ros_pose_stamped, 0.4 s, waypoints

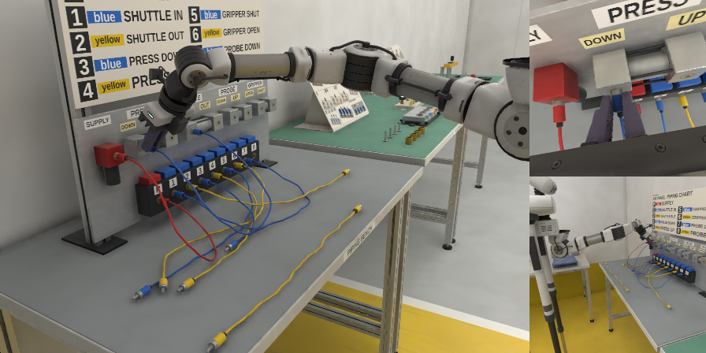R 974 180 224, 63 0 -78, 1 -100 0, 14. Base. Camera 231 880 488, 50 -80 -33, -85 -53 -3
pose: {position: {x: 0.9735, y: 0.1796, z: 0.2238}, orientation: {x: -0.942, y: -0.005, z: -0.335, w: 0.000}}
gripper: {position: 0.0136}
base: {forward: 0.0000, left: 0.0000, turn_left: 0.000}

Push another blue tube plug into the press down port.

pose: {position: {x: 0.9726, y: 0.1805, z: 0.2240}, orientation: {x: -0.942, y: -0.006, z: -0.334, w: 0.002}}
gripper: {position: 0.0286}
base: {forward: -0.0004, left: 0.0001, turn_left: 0.001}
